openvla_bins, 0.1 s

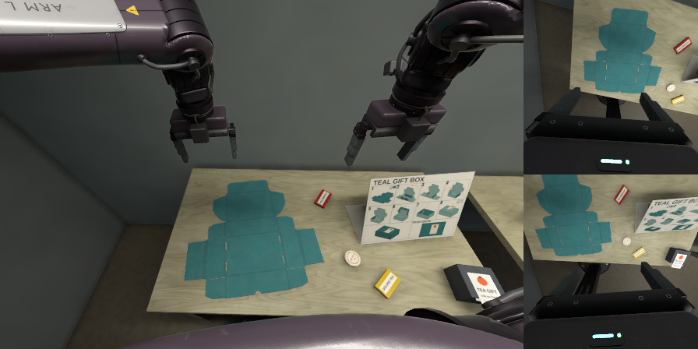R 245 -39 428, 0 64 77, 99 -9 7, 110. L -130 -49 505, 0 64 77, 99 -9 7, 110. Base. Camera 861, 0 -64 -77

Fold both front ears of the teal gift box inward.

126 141 142 133 121 136 162 124 146 137 128 128 128 162 128 128 128
